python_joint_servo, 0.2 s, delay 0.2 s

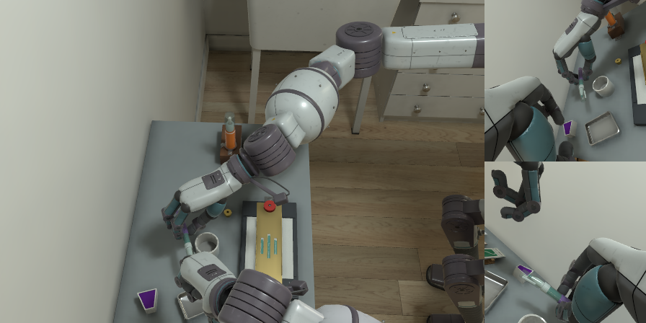R joints 116 1 -78 76 32 -51 55, 887 364 85, 36 29 -89, 75 47 46, 9, tips 21 40 153, 30 70 154, 5 68 154. L joints 109 71 -53 86 94 -70 -36, 807 531 144, 20 13 -97, -72 70 -5, 17, tips 24 -32 134, 25 -84 135, 9 -55 93. Torso joints 282. Base. Camera 661 850 1054, 12 -57 -81, -98 -20 0
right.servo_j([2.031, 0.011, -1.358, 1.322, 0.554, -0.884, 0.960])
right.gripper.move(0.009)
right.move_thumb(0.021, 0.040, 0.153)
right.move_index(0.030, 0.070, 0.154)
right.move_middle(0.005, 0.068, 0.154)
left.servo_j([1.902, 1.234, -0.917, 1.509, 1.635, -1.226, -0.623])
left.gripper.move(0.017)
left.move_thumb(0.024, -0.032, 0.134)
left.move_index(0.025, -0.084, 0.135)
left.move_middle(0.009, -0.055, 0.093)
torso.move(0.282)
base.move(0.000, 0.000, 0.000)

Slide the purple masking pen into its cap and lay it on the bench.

right.servo_j([2.133, -0.109, -1.446, 0.903, 1.206, -0.758, 0.496])
right.gripper.move(0.000)
right.move_thumb(0.023, 0.066, 0.144)
right.move_index(0.029, 0.055, 0.147)
right.move_middle(0.006, 0.060, 0.150)
left.servo_j([1.897, 1.203, -0.899, 1.391, 1.739, -1.285, -0.962])
left.move_thumb(0.025, -0.032, 0.133)
